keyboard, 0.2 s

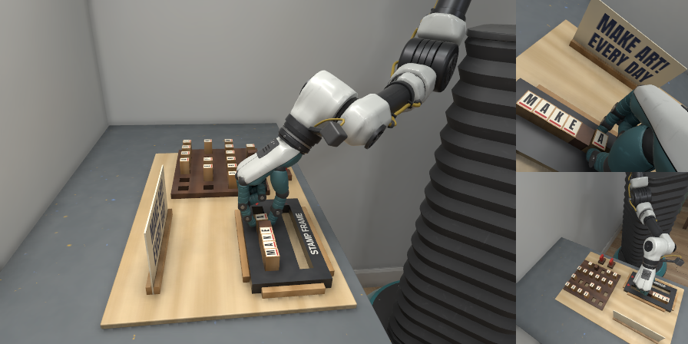R 15 339 500, 3 100 -8, -99 2 -13, 7, tips 15 31 124, 16 61 125, 7 45 63, -10 42 56, -22 42 51. Base. Camera 387, 1 45 89, 100 -3 0

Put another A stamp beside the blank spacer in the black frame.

> d1 j3 x7
